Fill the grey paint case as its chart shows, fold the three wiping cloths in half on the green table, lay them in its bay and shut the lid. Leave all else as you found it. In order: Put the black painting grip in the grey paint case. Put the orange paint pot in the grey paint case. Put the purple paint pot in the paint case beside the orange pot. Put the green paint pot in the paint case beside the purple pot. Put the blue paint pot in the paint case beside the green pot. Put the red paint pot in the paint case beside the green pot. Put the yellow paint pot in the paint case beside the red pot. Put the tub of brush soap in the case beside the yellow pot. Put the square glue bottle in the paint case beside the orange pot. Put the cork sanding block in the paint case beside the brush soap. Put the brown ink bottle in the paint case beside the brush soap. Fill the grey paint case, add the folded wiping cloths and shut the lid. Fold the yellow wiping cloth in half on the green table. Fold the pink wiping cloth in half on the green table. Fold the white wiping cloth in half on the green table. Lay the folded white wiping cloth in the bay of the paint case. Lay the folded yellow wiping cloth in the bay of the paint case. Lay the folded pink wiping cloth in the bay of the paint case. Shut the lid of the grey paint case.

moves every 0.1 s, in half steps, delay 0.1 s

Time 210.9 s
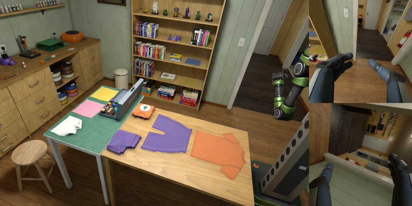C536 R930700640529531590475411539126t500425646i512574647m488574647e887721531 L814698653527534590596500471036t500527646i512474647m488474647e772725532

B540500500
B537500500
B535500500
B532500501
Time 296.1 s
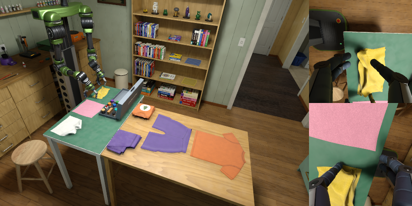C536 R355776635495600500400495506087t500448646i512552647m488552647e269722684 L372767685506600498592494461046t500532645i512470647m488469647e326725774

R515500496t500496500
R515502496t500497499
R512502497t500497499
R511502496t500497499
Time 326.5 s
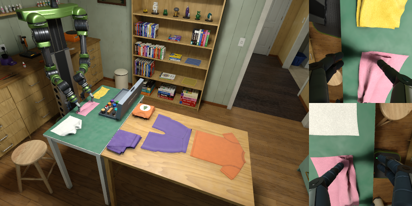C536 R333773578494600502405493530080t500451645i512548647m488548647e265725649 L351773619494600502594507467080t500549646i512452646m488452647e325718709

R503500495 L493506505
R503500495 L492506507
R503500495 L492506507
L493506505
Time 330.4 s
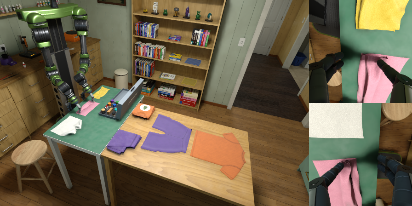C536 R335775576494600502405493530080t500451645i512548647m488548647e267725647 L352774620494600502594507467079t500549646i512452646m488452647e325718710

R499504502 L501508503
R502502501 L504506502
R503502499 L504504502
R504500497 L506502501
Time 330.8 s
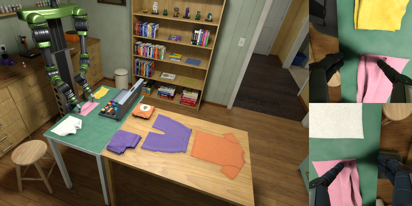C536 R335776576494600502405493530079t500451645i512548647m488548647e267725647 L352776620494600502594507467079t500549646i512452646m488452647e325718710

R505500494t500499500 L508502502
R508500493 L513502502t500501499
R512500490 L515502501
R515500492 L518500500t500502500
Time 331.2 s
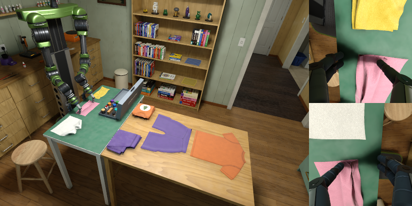C536 R336776575494600502405494530079t500452645i512548647m488548647e268725646 L354776620494600502594506467079t500548646i512452646m488452647e326718710

R517500493 L521500499
R519500494t500498500 L522500495t500503500
R521500493 L525500494
R523500494 L525500494
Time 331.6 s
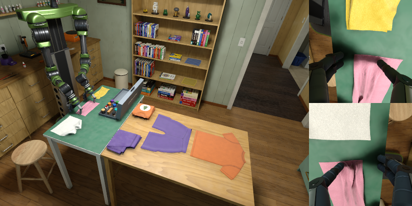C536 R338776573494600502405494530079t500451645i512548647m488548647e270725644 L357776619494600502594506467079t500549645i512452646m488452647e327717709

R523500494 L525500494
R523500494 L525500494
R523500494 L523500494
R523500494 L523500494
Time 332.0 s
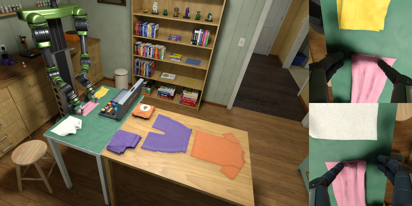C536 R342776572494600502405494530080t500451645i512548647m488548647e272724642 L361776618494600502594507467080t500549645i512452646m488452647e328717707

R523500494 L523500494t500501501
R523500494 L525500494
R523500494t500498501 L523500494
R521500494 L521500494
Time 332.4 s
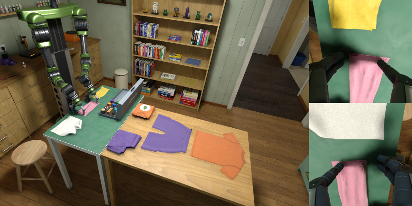C536 R346776571494600502405494530080t500451645i512548647m488548647e274724639 L364776617494600502594506467080t500549646i512452646m488452647e330716705

R516500494 L517502497t500502500
R511502496 L512502499
Rt500498500
R502502501
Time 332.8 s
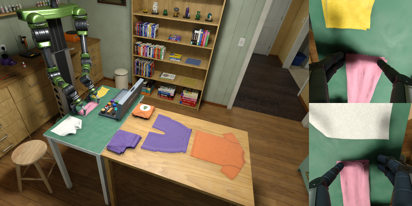C536 R348776570494600502405494530080t500451646i512548647m488548647e276724638 L367776616494600502594506467080t500549646i512452646m488452647e331715704

Rt500498499
Lt500502499
hold
R499500502 L499500502
R499494502 L499494502
R499486502t500499500 L499486502t500502500
R501478503 L500478500
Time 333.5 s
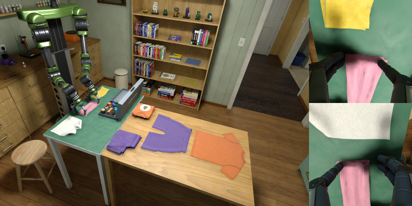C536 R348776570494600502405494530081t500450645i512548647m488548647e276724637 L367776616494600502594506467080t500550645i512452646m488452647e331715704

R504470502t500501500 L501470498t500499500
R510466498500498500500 L503466495498498499500
R516464494499496497500 L503464488499496497500
R528466489498494495500 L507466481498494495500
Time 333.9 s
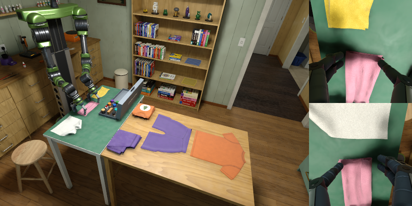C536 R349773570494600502405493530081t500450645i512548647m488548647e277724637 L367773615494600502594507467081t500550645i512452646m488452647e331715703

R538468485498494495500 L510468474498492495500
R544470484499494493500 L512472470499490493500
R545472482499492493500 L514472467497490492500
R542474483497492492500 L510476469497490492500
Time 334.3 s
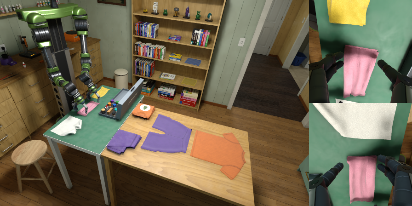C536 R354768567496600501404496527081t500450645i512548647m488548647e280723634 L369767612496600501595504471080t500550645i512452646m488452647e332713700

R536478486 L510478476
R524484492 L505484485
R512490497499498497500
hold
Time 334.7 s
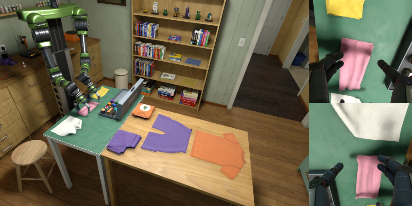C536 R360764565499600500403499524081t500450645i512548647m488548647e283721630 L371764607500600500597500475080t500550645i512452646m488452647e332710696

hold
hold
B500499500
L499500502 B502493495
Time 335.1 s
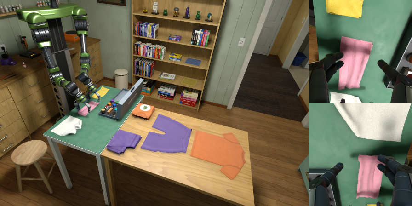C536 R360764564500600500403500523081t500450645i512548647m488548647e284721630 L371764607500600500597500475080t500550645i512452646m488452647e332710695

B506480488
B510466479
R497504492 B513454472
B515446467
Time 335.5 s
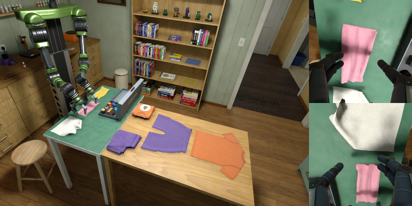C536 R353763553500600499404500527081t500450645i512548647m488548647e280721623 L365764595499600499596500471080t500550645i512452646m488452647e330710686

B515443465
B515445466
B513452470
B510463476
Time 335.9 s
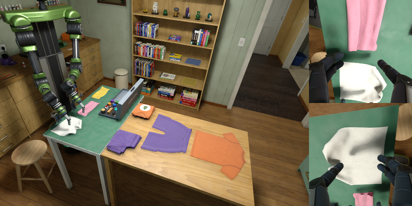C536 R331765521500600501407500536081t500450645i512548647m488548647e266721600 L347764562500600500592500462080t500550645i512452646m488452647e322710659

B506476485
hold
L503496508
hold
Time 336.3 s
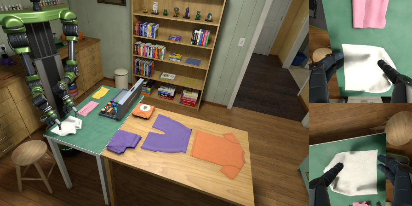C536 R322764511500600500408500539081t500450645i512548647m488548647e258721590 L339764551500600500591500458080t500550645i512452646m488452647e317710646

hold
hold
hold
hold
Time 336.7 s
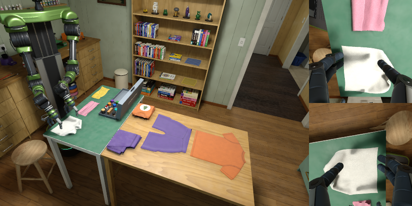C536 R323764512500600500408500539081t500450645i512548647m488548647e258721590 L340764552500600500591500458080t500550645i512452646m488452647e317710646

hold
hold
hold
hold
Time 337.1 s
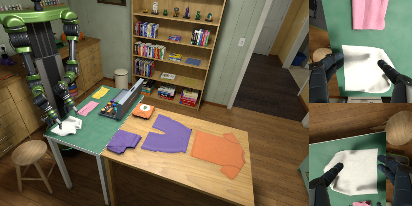C536 R322764512500600500408500539081t500450645i512548647m488548647e258721590 L340764552500600500591500458080t500550645i512452646m488452647e317710646

hold
R499500502t500501500m500499500 L499500502t500498500i500501500
R501506503t500506500i500491500m500495500 L501508503t500494500i500505500m500509499
R504516502i500490500 L503516504m500510499
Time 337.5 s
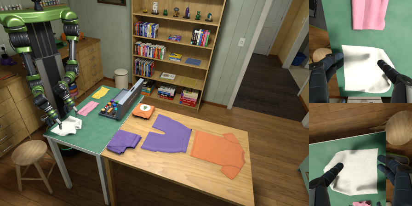C536 R322764512500600500408500539080t500451645i512548647m488547647e258721590 L340764552500600500591500458079t500549645i512453646m488452647e317710646

R506526501499502502500t500506500i500496500m500495500 L504526502t500494500i500505500m500505500
R507534499t500505500i500496500m500495500 L504534500t500494500i500505500m500503500
R505536498t500505500m500495500 L504536497501500503500t500499500i500501500m500500501
R504538500502502501500t500506500i500495499m500496500 L503538499t500494500i500505500m500506500
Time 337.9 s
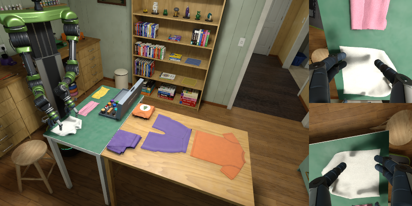C536 R323767512500600500408500540067t500458645i512540647m488542647e258721590 L340767552500600500591500458066t500542645i512458646m488460646e317709645

R504534500t500502500i500499500 L503534499t500498500i500503500m500502500
R504530502500502500500 L502530501t500494500i500505500m500504500
R502524501 L501524503t500501500i500501500m500499500
R499518502 L501518503
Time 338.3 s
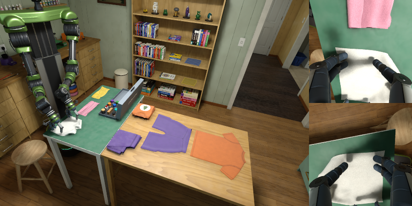C536 R324774511499600501409499541060t500461645i512538647m488538647e259721589 L341774551499600501591502458057t500537645i512463646m488464647e318709644

R499514502 L501514503
R498510504 L501510503
R499508502 L501508503
L499506502
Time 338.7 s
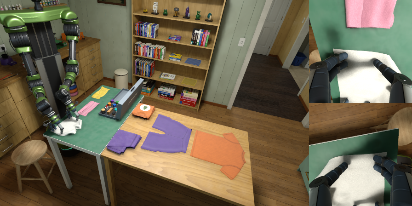C536 R324776511499600500409499541060t500461645i512538647m488538647e259721590 L341776551499600501591502458060t500539645i512463646m488463646e318708644

R501502503
hold
Lt500500501
hold
hold
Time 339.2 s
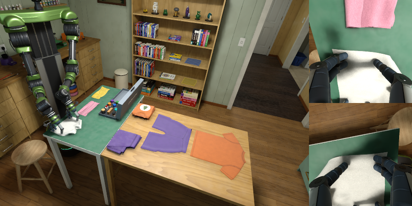C536 R324777511499600500409499541060t500461645i512538647m488538647e259721589 L341777551499600501591501459060t500539645i512462646m488463646e318708644

Rt500508500i500491500m500492500 Lt500492500i500508500m500508500
Rt500512500i500488500m500488500 Lt500488500i500512500m500512500
Rt500512500i500488500m500488500 L498502504t500488500i500512500m500512500
Rt500507500i500496500m500493500 Lt500488500i500506500m500505500
Rt500508498i500492498m500494498 Lt500501499i500505500m500505500
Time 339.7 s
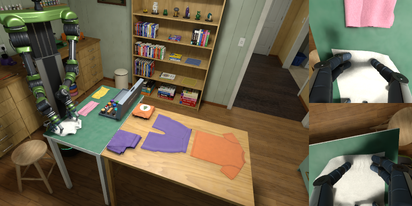C536 R324777511499600500409499541043t500471645i512533647m488528647e259721589 L341776551499600500591501459042t500532646i512472647m488472647e318708643

Rt500515495i500484497m500488497 Lt500495498i500503499m500504499
R499500502500500500500t500520492i500480495m500484495 Lt500486496i500509498m500510498
Rt500517494i500483496m500486496 Lt500496500i500502500m500502500
Rt500509498m500491498 Lt500498501
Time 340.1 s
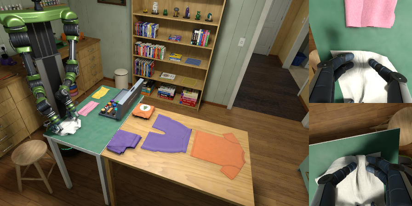C536 R324777511499600500409499541021t500483642i512523645m488519645e259721590 L341777551499600500591501458034t500528645i512477646m488477646e318708644

Rt500501502i500497501m500497501 Lt500497500i500504500m500504500
Rt500496504i500501502m500501502 Lt500490497i500510498m500510498
Rt500495504i500503503m500503503 Lt500490497
Rt500496503 Lt500495499i500505499m500505499
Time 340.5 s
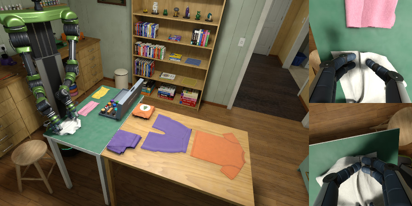C536 R324777511499600500409499541000t500493640i512512643m488509643e259721589 L341777551499600501591501458018t500518644i512483645m488484645e318708644

Rt500496502i500502501 Lt500500501
Rt500497502i500501501m500501501 Lt500502502i500499501m500499501
Ri500501501m500501501 Lt500503502
Rt500498501i500501501m500501501 Li500499501m500499501
Li500499501m500499501
R501500503 Lt500502501
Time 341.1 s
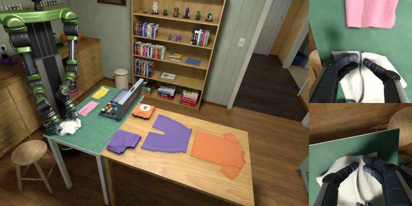C536 R324777511499600500409499541010t500487644i512514646m488513646e259721590 L341777551499600501591501458012t500515644i512486646m488487646e318708644

hold
Lt500502501
Ri500501500
Rm500501500
Rt500499501 Lt500502501
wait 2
Rt500504499i500497499m500496499 Lt500497499i500504499m500504499
Rt500512494i500490496m500489496 Lt500488495i500510496m500510496
Rt500520489i500483493m500483493 Lt500480490i500517493m500517493
Rt500519489i500484493m500483492 Lt500481490i500516493m500516493
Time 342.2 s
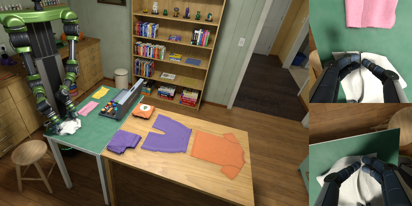C536 R324777511499600501409499541000t500495642i512509644m488507644e259721589 L341777551499600501591502459000t500508642i512493644m488493644e318708644

Rt500513493m500488495 Lt500486493i500512495m500513495
Ri500490496m500489495
R499498502m500489495 Li500512495
Rt500491507i500506505m500504504 Lt500485492m500513494
Rt500493506i500503504m500502503
Rt500496505i500501503m500500503 Li500513494
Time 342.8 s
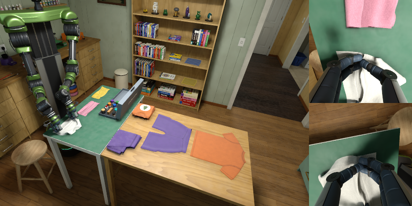C536 R324777511499600500409499541000t500498641i512505644m488504644e259721590 L341777551499600501591502458000t500506641i512496643m488496644e318708644

Rt500501502i500498502m500497501 Lt500484492
Rt500503501i500497501m500496501
Rt500504500i500496500m500496500
Rt500502499i500498499m500497499 Lt500484491m500514493
